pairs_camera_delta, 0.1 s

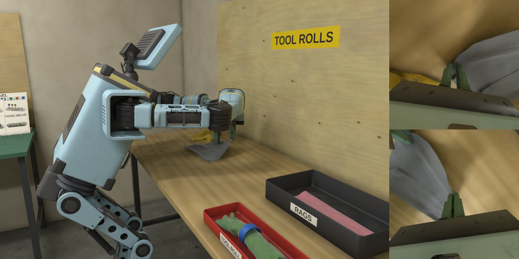R 186 35 1539, 3 92 39, 98 5 -20, 3. L 127 70 1751, 2 97 24, -41 23 -88, 12. Base. Camera 501, -2 -97 -24

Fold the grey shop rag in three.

R: position x=+0 y=+0 z=+0 grip=+3 | L: position x=-1 y=+4 z=-1 rotation rx=-0.1 ry=-0.1 rz=+0.5 grip=-3 | base forward=+0 left=+0 turn_left=+0.0
